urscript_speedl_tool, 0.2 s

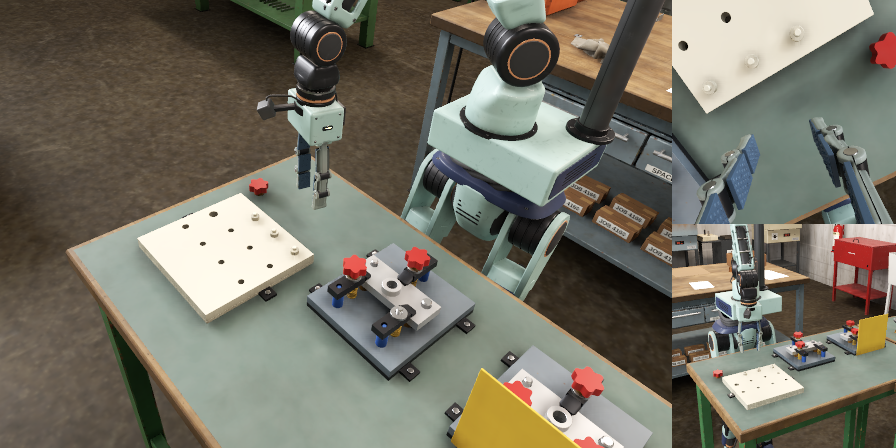R -6 586 793, 0 100 0, -46 0 89, 56. Base. Camera 1543, 4 65 76, 100 -7 0

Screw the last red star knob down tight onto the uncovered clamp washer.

speedl(in_tool([0.059, 0.201, 0.046, -0.01, -0.01, -1.94]), a=5)
rq_move(151)
set_base([0.000, 0.000, 0.00])
